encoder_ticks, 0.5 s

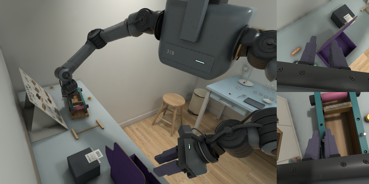R joints 14 67 -47 74 -70 -52 25, 247 -677 87, -27 -60 -76, -91 41 0, 13. L joints 35 62 -41 126 -57 -11 -106, 446 150 349, 35 -61 -71, -86 -50 0, 30. Torso joints 722. Base. Camera 745 262 765, -69 -50 -52, -64 76 10
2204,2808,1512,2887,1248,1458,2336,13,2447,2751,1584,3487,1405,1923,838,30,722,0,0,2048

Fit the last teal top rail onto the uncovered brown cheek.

2205,2802,1509,2878,1258,1457,2328,0,2447,2752,1584,3487,1405,1923,838,30,722,0,0,2048
